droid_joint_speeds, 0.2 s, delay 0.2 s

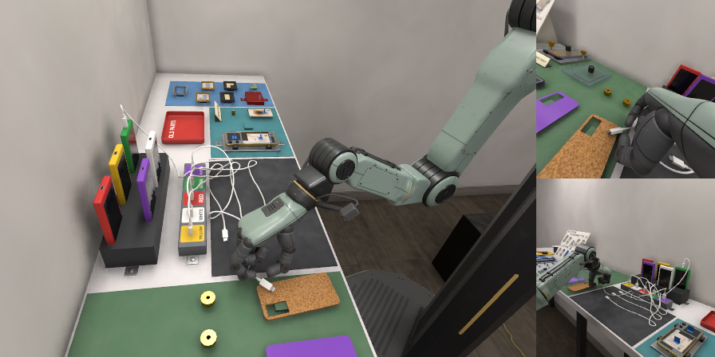R joints -61 9 109 8 -73 13, 300 534 16, -16 25 -95, 59 80 11, 8, tips 22 37 129, 24 76 131, 8 53 89, -13 48 80. Torso joints 623. Base. Camera 107 832 532, 44 -66 -61, -79 -61 9

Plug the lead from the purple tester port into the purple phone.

[0.29, 0.20, -0.44, 0.84, -0.23, -0.65, 0.93, 0.000, 0.000, 0.000, 0.000, 0.000, 0.000, 0.000, 0.000, 0.000, 0.000, 0.000, 0.000, 0.000, 0.000, 0.000, 0.00]
